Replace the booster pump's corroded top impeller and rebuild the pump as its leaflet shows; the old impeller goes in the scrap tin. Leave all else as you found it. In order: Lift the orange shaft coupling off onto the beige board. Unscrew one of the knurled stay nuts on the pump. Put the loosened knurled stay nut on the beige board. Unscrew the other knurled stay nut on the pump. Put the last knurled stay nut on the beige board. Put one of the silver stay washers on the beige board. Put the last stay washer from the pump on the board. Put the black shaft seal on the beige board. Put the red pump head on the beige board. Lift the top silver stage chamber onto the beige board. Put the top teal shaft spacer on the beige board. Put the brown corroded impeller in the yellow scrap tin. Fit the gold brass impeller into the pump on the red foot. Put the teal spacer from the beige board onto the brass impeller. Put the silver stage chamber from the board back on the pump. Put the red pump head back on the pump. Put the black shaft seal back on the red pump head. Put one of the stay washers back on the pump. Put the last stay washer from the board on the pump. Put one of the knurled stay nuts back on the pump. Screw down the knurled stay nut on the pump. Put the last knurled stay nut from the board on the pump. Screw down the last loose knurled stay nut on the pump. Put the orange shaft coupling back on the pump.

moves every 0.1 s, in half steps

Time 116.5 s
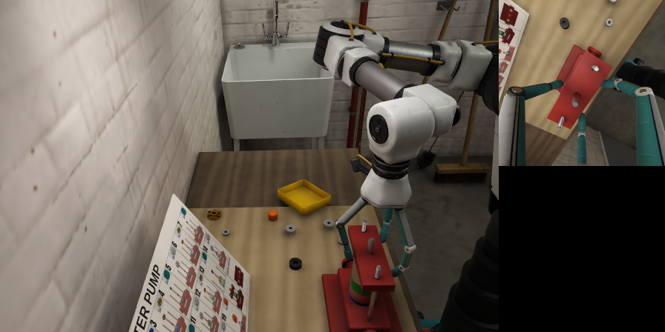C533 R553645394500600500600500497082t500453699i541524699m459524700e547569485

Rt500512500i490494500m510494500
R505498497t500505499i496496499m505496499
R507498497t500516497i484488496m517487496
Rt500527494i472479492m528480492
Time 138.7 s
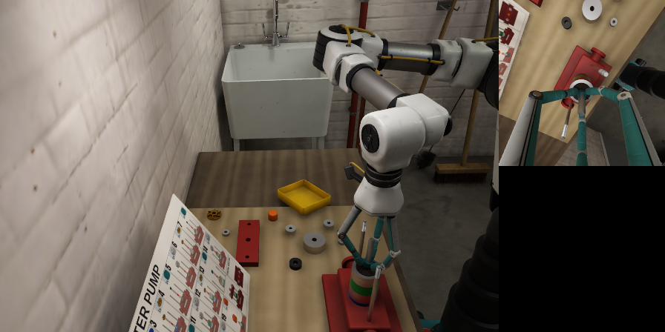C533 R550649394500600500600500497017t500485699i513507700m487508700e546571485

Rt500504499i496497498m504497498
Rt500508497i491495496m508495496
Rt500506498i493496497m506497497
hold
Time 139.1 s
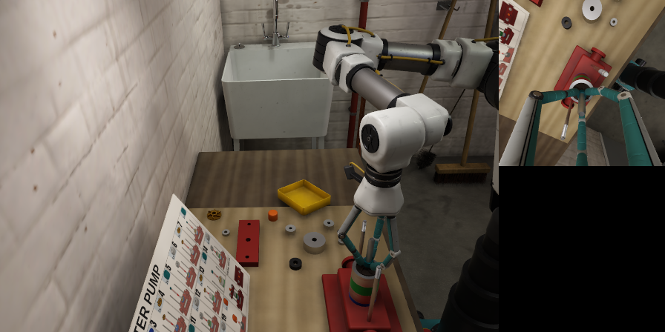C533 R550649394500600500600500497015t500486699i512507699m488507699e546571485

Ri493496498m506496498
R502496498
R502486498t500505499
R502474498m507496498
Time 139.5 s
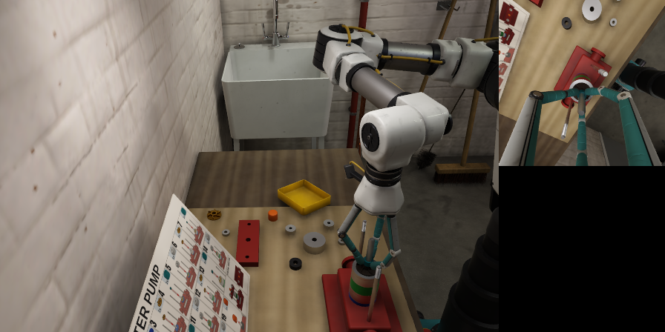C533 R550648394500600500600500497015t500486699i512507699m488507699e546571485

R502460498t500506498i492496497
R502446498
R503436496e508462503
R502432498
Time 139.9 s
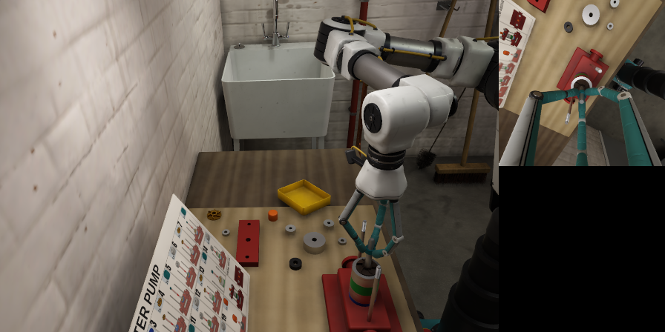C533 R550639394500600500600500497015t500487699i512507699m488507699e547566485

R502432498
R500430500
R490434511
R475446528i492495497m508495497
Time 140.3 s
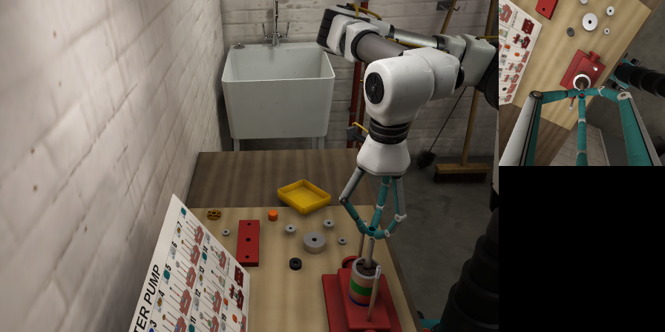C533 R549627395500600500600500497015t500487699i512507699m488507699e549560486

R457472554
R438498575e507510574
R427524590
R425542593
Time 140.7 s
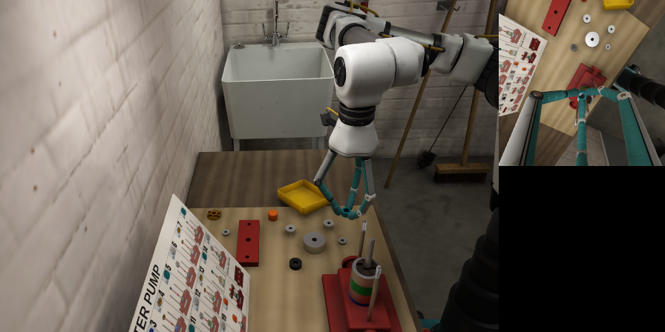C533 R538627408500600500600500497015t500487699i512507699m488507699e550561497

R427558592
R427566588
R432574584
R435578581e514546563
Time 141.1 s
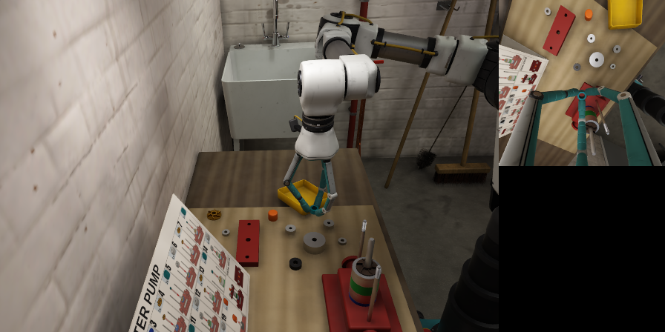C533 R525639424501600500600499497015t500487699i512507699m488507699e551570511

R437586577
R442592574
R447598567
R452606559
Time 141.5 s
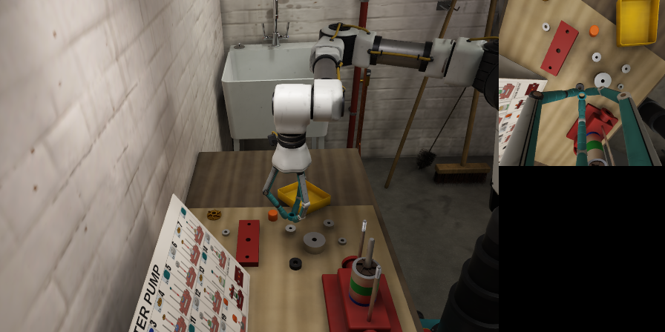C533 R514656438501600500600499497015t500487699i512507699m488507699e554579519

R460612548
R470620538e508562515
R482616523e505558507
R493604509e502550498
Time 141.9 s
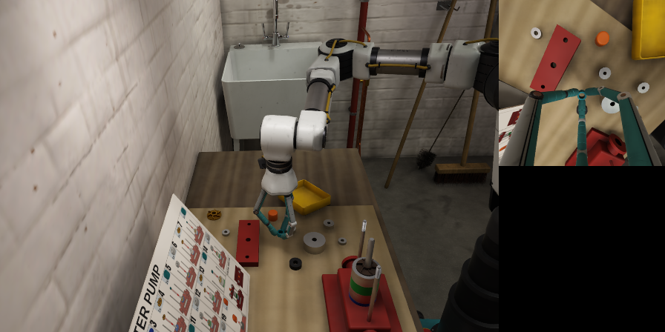C533 R509677444501600500600499497015t500487699i512507699m488507699e555590522

R500580500
R502554498
R502532498
hold
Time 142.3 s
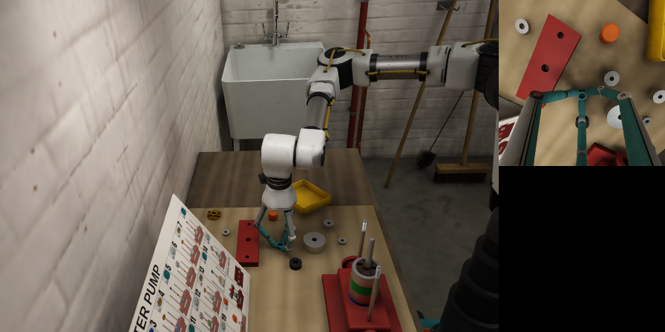C533 R508687444500600500600500497015t500487699i512507699m488507699e555596521

hold
hold
Rt500504499i494497498m505496498
Rt500501499i498499499m502499499
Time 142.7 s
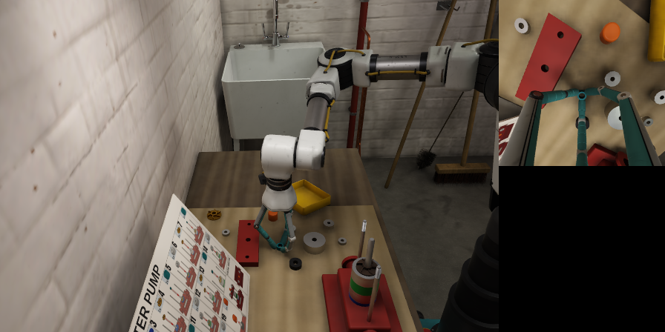C533 R508687444500600500600500497015t500486699i512507699m488507699e555596521

Rt500499500i501500500m499500500
R502496498t500499500i501501500m499501500
R502486498t500498500i501501500m498501500
R503470496t500498500i502501500m498501500
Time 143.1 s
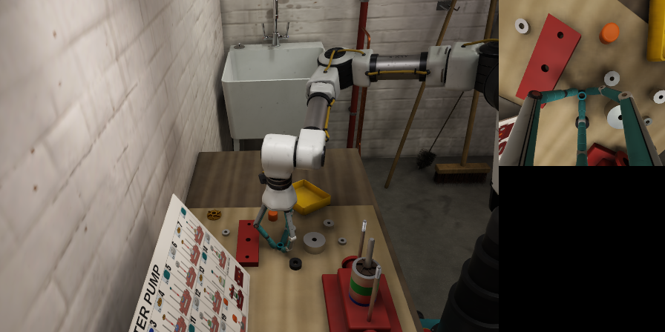C533 R509686444500600500600500497019t500484699i514508699m486508699e555596521

R503440496t500494500i505503500m495503500
R505412493t500490500i509505500m491505500
R515388480500498500500i508505500
R528378466500496500500e493438491
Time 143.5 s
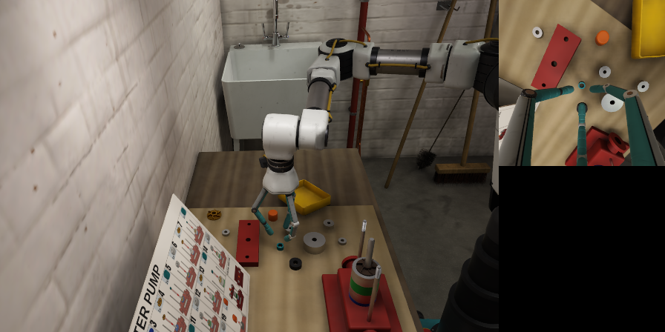C533 R510671443500600500600500497039t500474699i523513699m478513699e555590522

R542380450500494500500t500498500e492436485
R550384439500494500500e490436474
R557390432500492498500
R560394426500492498500
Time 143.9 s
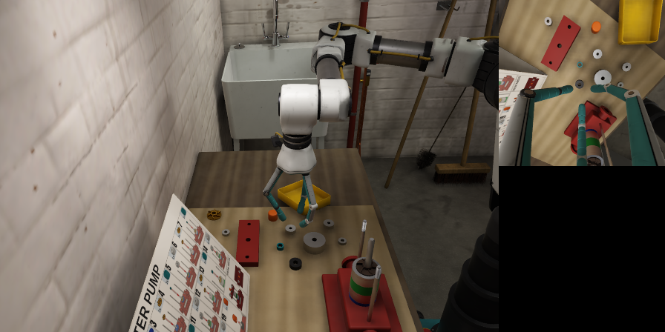C533 R518651432500600500600500501041t500473699i524514699m477514699e553578518

R563400423502492498500
R565406419502492500500
R568410414500490500500
R571416412500490500500e492444436
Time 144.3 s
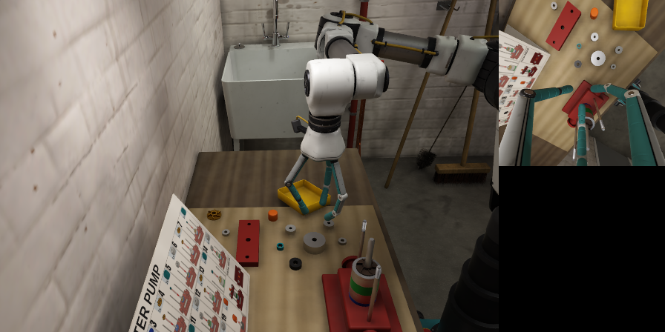C533 R530635418499600500600501507041t500473699i524514699m477514699e551569508

R575422409500492498500
R577432407500494498500
R578450405500494498500
R573472410500494500500
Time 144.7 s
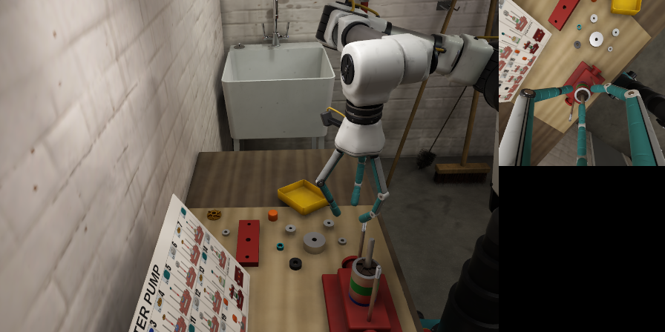C533 R543624402500600500599500511041t500473699i524514699m477514699e550560494

R560508426
R542542450498496500500
R522584473e489538482
R510608489
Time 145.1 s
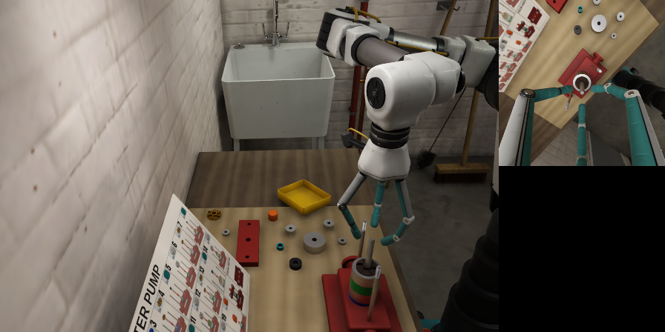C533 R550630394500600500599500513041t500473699i524514699m477514699e548562485

R505614497
R504602499
R502576498500500500500
R502550498
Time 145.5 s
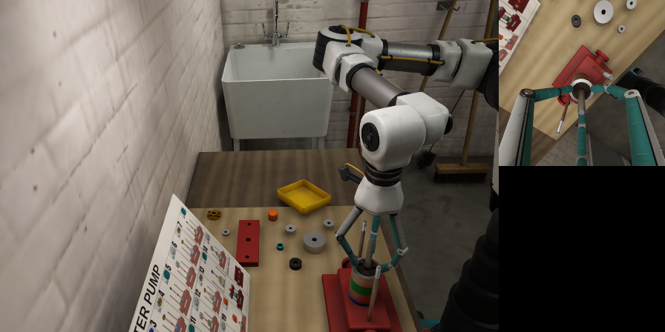C533 R550649394500600500599500513041t500473699i524514699m477514699e546571485

R500524498
R502510498
hold
hold
hold
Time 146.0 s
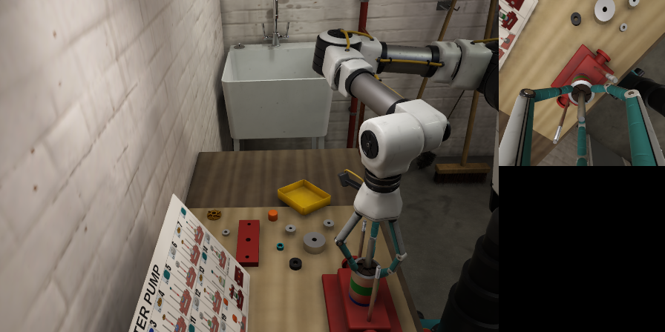C533 R550652394500600500599500513041t500473699i524514699m477513699e546573485

Rt500503500i496498500m504498500
hold
Rt500503500i501500500m504498500
Rt500503501i501500500m499500500
Rt500503501m499500500
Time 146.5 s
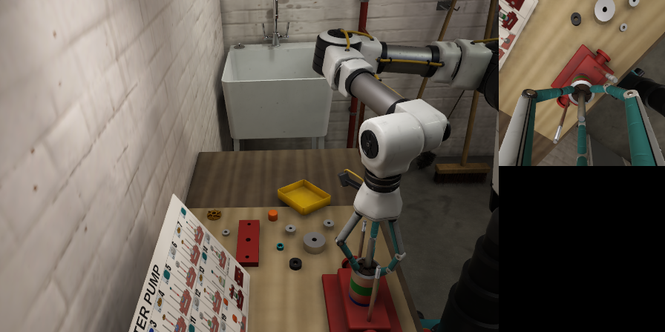C533 R550652394500600500599500513036t500476699i523513699m480512699e546573485

Rt500504500
Rt500506500
hold
Rt500505500
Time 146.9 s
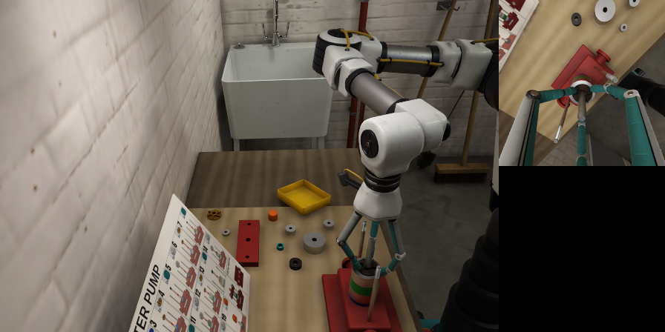C533 R550651394500600500599500513034t500481700i523513700m479512699e546573485

Rt500503499i496498499m504498499
Rt500509497i488493497m511494497
Rt500515495i481489494m518490494
Rt500517494i482490494m520488493
Ri482490493
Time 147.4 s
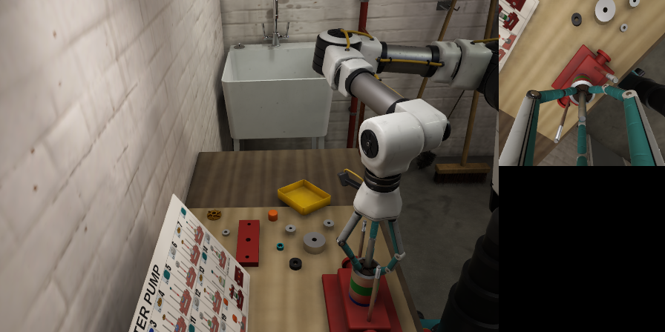C533 R550651393500600500599500513029t500481699i519511699m481511699e546573485

R504498499
R502496498
R502490498
R504482499
R504468499
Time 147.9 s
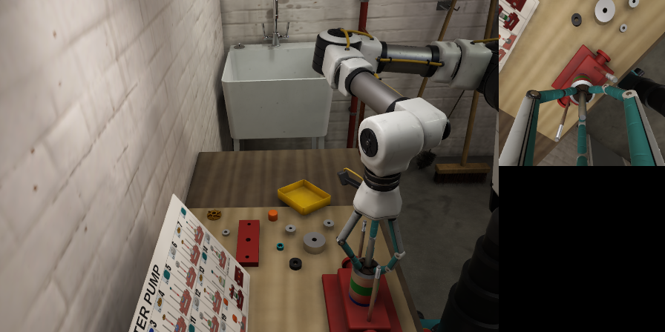C533 R550651393500600500599500513029t500481699i519511699m481511699e546573485

R504456499
R504448499
R504444499
R504444499
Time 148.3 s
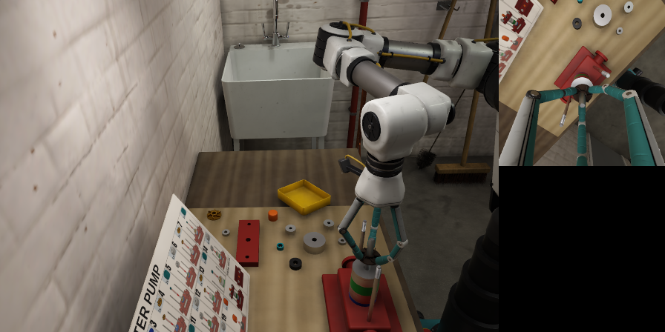C533 R550642394500600500599500513029t500481699i519511699m481511699e547569485

R502444498e506468499
R502444498e508462499
R502442498e509462497
R501438504e508470503
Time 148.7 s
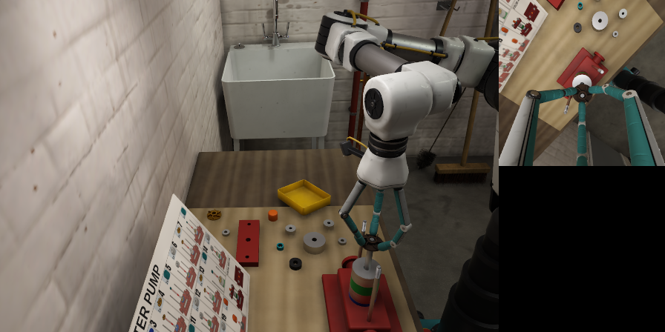C533 R550633393500600500599500513029t500481699i519511699m481511699e548562485

R499436516500502500500e508474515
R493442541500504500500e510478542
R486458573500506500500e512486575
R480480602500506500500e515500598
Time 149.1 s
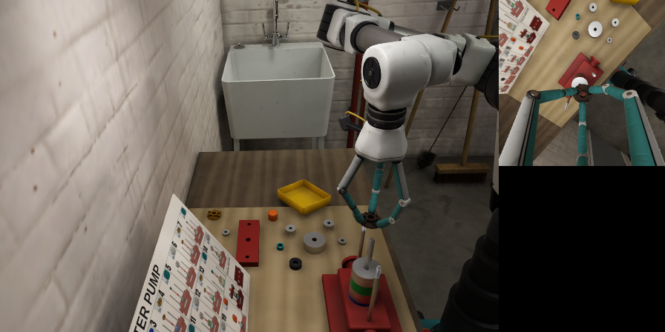C533 R548623400500600500599500511029t500482699i520511699m482512699e550558492

R475502618500508500500e520514617
R474518624502508500500
R474528624502510500500
R475534622502510500500
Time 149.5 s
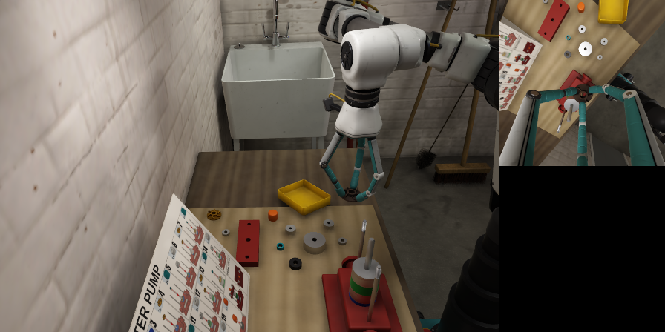C533 R544625422500600500600500506029t500482699i520511699m482512699e554561512

R477540618502512500500
R477546618502512500500e546538604
R478548616502512500500
R476552616500512500500
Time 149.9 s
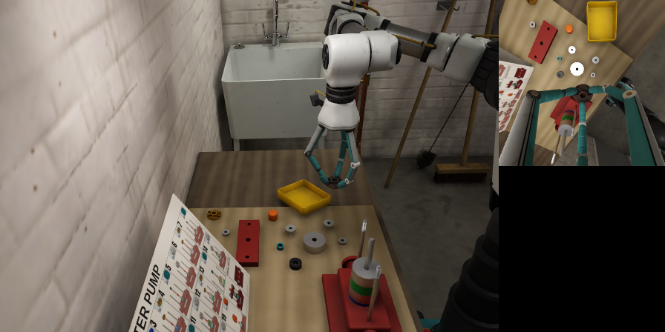C533 R539633443500600500600500499029t500482699i520511699m482512699e562568532

R476554614500512500500
R476556614500512500500e564542583
R478558612502512500500e565538575
R479562610502512500500e568534571
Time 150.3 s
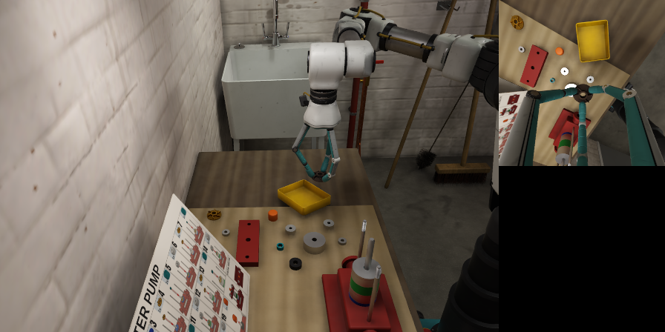C533 R534643464500600499600500492029t500482699i520511699m482512699e573576547

R479568608502510500500
R480572604502510500500
R480574602502508500500
R481580592500508500500
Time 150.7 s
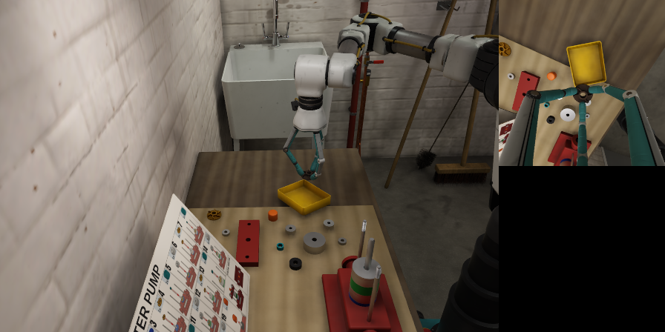C533 R530656483501600500599499486029t500482699i520511699m482512699e584583557

R483586580500506502500
R489582557500506502500
R495568532
R498546510
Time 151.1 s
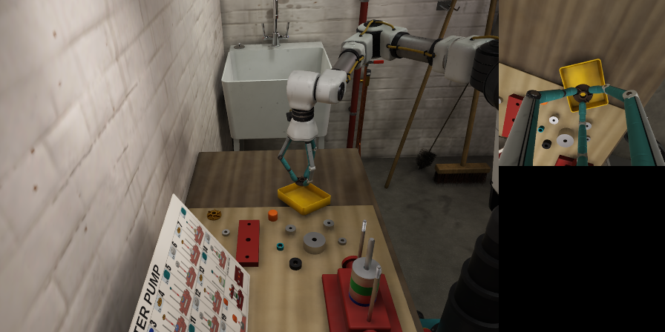C533 R528670495500600499598499482029t500482699i520511699m482512699e590589562

R502524500502500500500
R503506496
hold
hold
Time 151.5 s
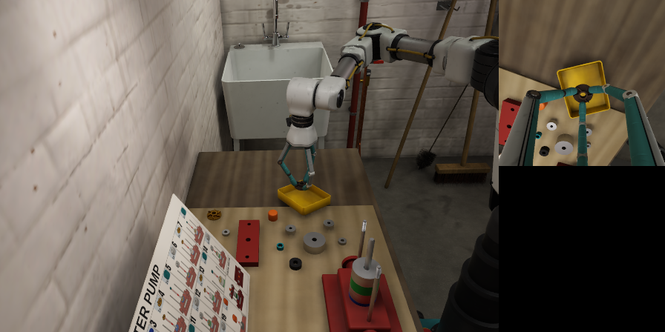C533 R528674495500600500598500482029t500482699i520511699m482512699e590591562

hold
hold
R501496496
hold
hold
R502496498
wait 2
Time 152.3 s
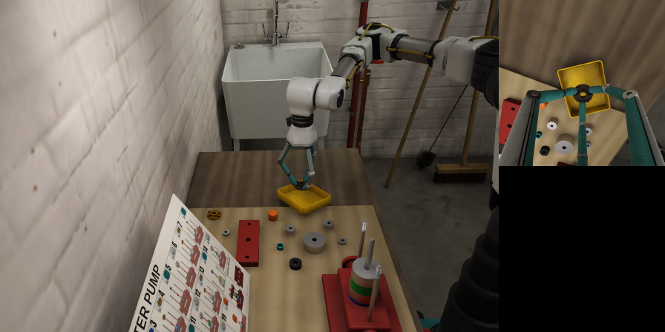C533 R528674495500600500598500482029t500482699i520511699m482512699e590591561

R502516498e503516505
R504534501e505526505
R504552501
R502552500
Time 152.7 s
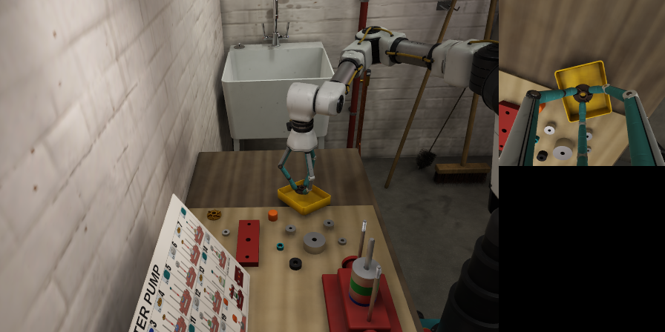C533 R528679496500600500598500482029t500482699i520511699m482512699e590594562

R504546499
R502534498
R502518498
hold
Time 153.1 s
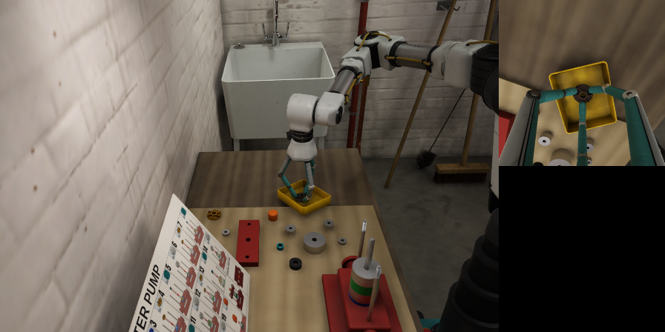C533 R528686496501600500598500482029t500482699i520511699m482512699e590597561

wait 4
R502500498
hold
hold
Rt500513496i484491495m516489494
Rt500501498i495497498m505496497
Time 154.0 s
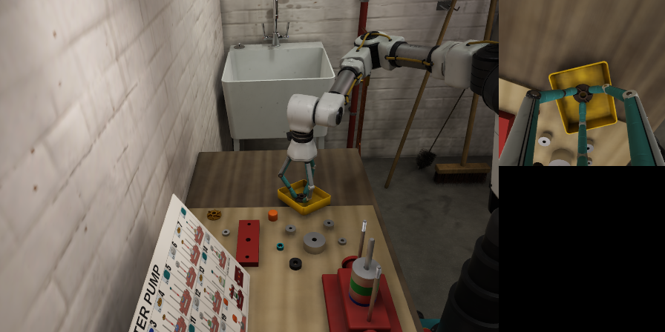C533 R528686496500600500598500482029t500482699i520511699m482512699e590597561

Rt500487500i507504500m491503500
R502498498t500482501i511507501m487506501
R502488498t500483502i512508502m486508502
R502476498t500493501i506504501
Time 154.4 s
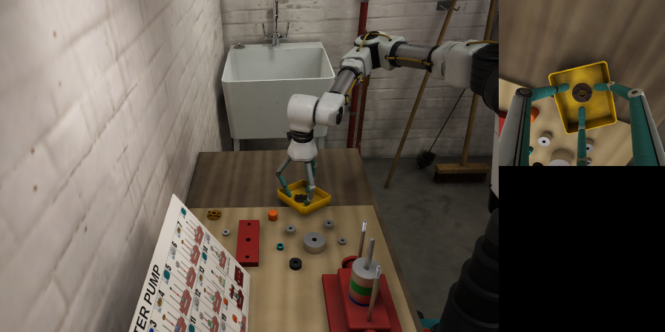C533 R528686496500600500598500482059t500463700i531518700m469518700e590597561

R500452498t500499500
R498428498m499500500
R489414494m500499500
R473412490500502500500m501499500e483464491
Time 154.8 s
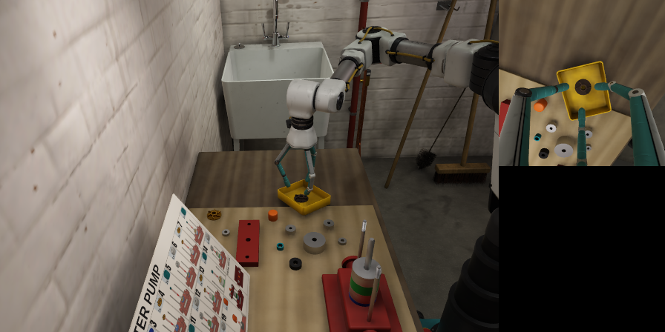C533 R527674496500600500598500482061t500463700i531518700m468518700e590594562

R440424482e458466473
R411434476500504500500
R387454470500504500500
R377468468500506500500
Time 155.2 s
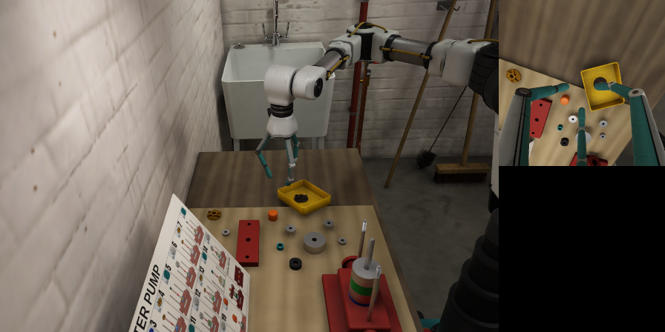C533 R511664492501600500598499480060t500463700i531518700m468518700e580588555

R375480468500506500500
R373490468502506502500e420496417
R375502468502506502500e421500409
R375510468502506502500e426504401
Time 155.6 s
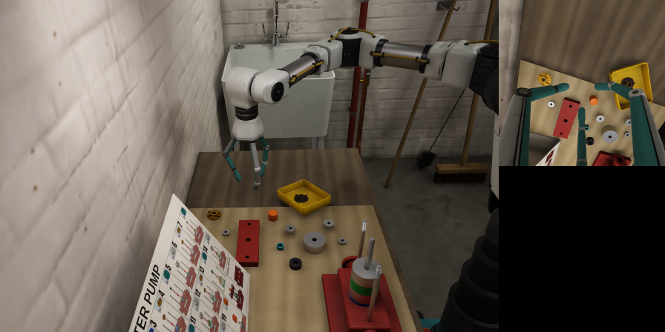C533 R488663486501600500597499476060t500463700i531518700m468518700e566588540

R377522470502506502500e432514394
R381534471502506502500e434520382
R395552473
R414562478499504504500
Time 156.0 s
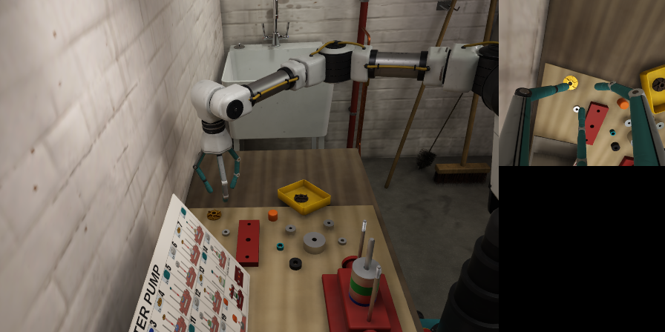C533 R468670481502600500596498473060t500463700i531518700m468518700e553590519

R447562488
R474554496501502504500
R494532499
hold
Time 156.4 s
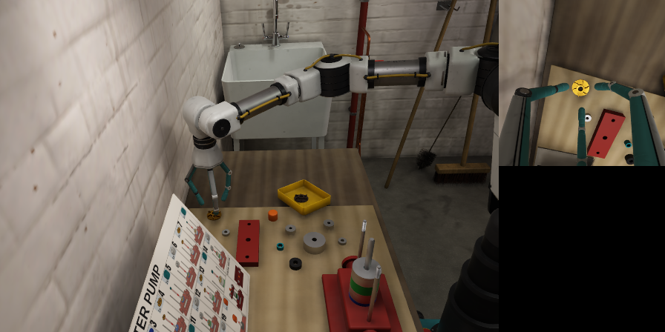C533 R462679480501600500596499472060t500463700i531518700m469518700e550596510

R502502498
hold
hold
R500518498500478500500t500503500i497498500m503499500
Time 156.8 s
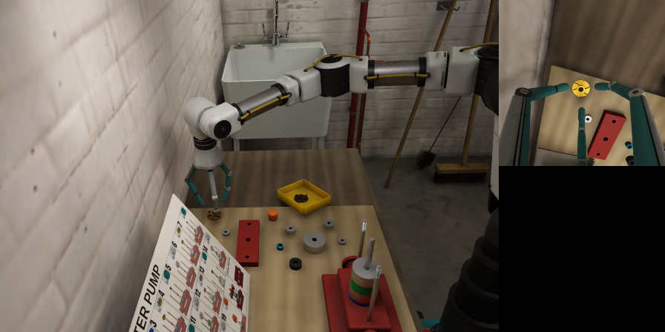C533 R462679480500600500596500473060t500463700i531518700m469518700e550596510

R498536500500460500500t500505500i495497500m505498500
R498546500500462500500t500505500m505497500
R500538500500478500500t500505500i495497500m505497500
R502522498t500506500i495497500m505497500
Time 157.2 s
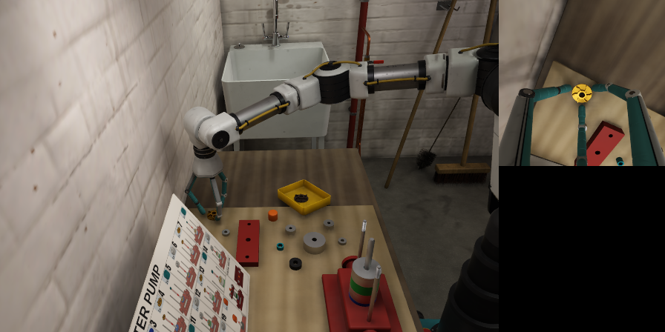C533 R462687481500600500600500492046t500470700i525515700m475515700e550600507

Rt500506500i495497500m505497500
Rt500506500i495497500m505497500
Rt500506500i495497500m505497500
Rt500506500i495497500m505497500
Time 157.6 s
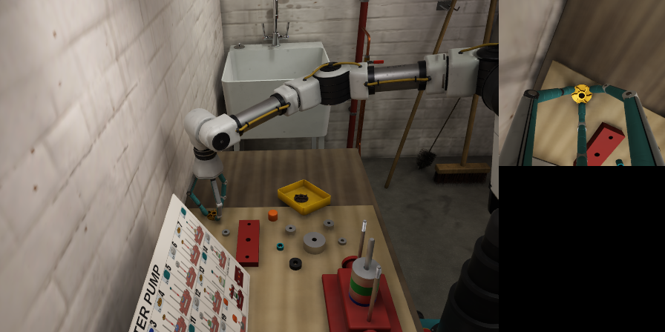C533 R462687481500600500600500492034t500477700i521512700m480512700e550601507

Rt500504499i494497498m506497498
Rt500509497i488493496m512493496
Rt500509497i488493496m513493496
Rt500511497i486492496m514492496
R504498499t500512497i485491495m515491495
R504496499t500513496i483490494m517490494
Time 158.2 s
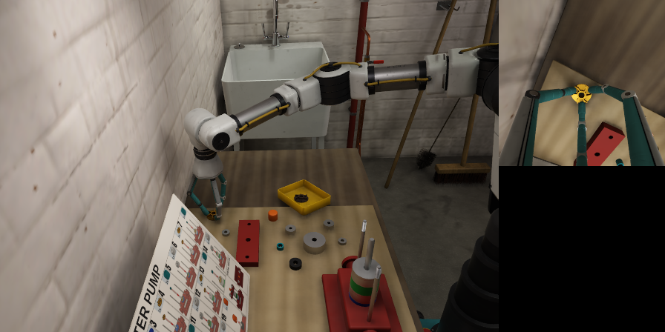C533 R462687481500600500600500492029t500480699i519511699m482511699e550601507

R504492499t500514496i482490494m518489494
R502478498t500515495i480489493m519489493
R503458496t500516495i479488492m521488492e498476502
R507432493t500517495i478487492m522487492
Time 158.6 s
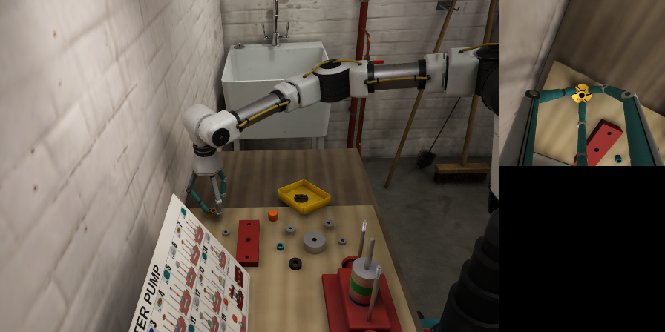C533 R462683480500600500600500492029t500480699i519511699m482511700e550599508

R514410488
R531396472
R550392453500498500500
R567396438e511450536
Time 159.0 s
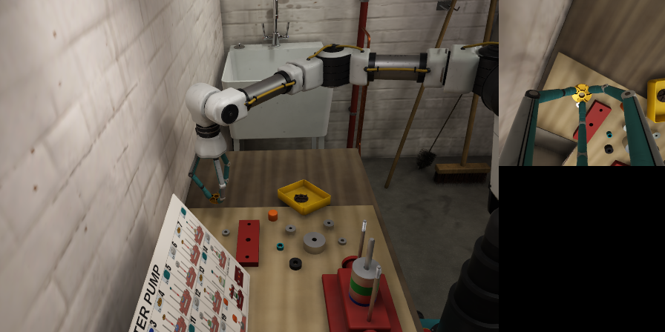C533 R467666475500600500600500493029t500480699i519511700m483511700e551591514

R574402429e511452530
R577410425e511456522
R582418420e510462516
R584422418
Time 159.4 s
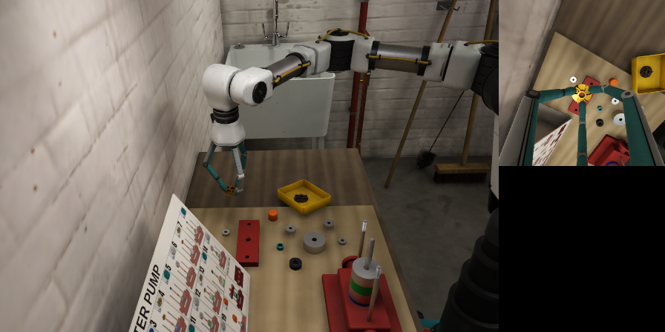C533 R480650462499600500600501493029t500480699i519511700m483511700e553582519

R584424416500498498500
R586430414
R587432412
R589436413e497462481
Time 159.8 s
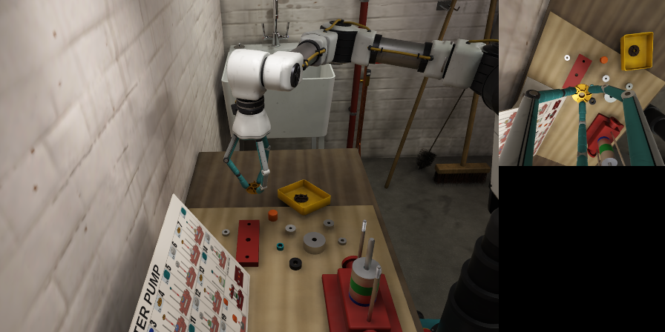C533 R495638447499600500600501494029t500480699i519511700m483511700e553577519

R589436413
R591440411500498498500
R591444409
R592448407
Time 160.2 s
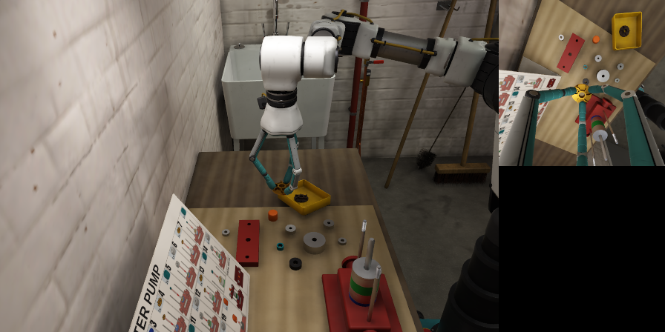C533 R509629434500600501600500494029t500480699i519511700m483511700e552570513

R591450409498498500500e493464456
R594454407e495462455
R596458408
R596464406
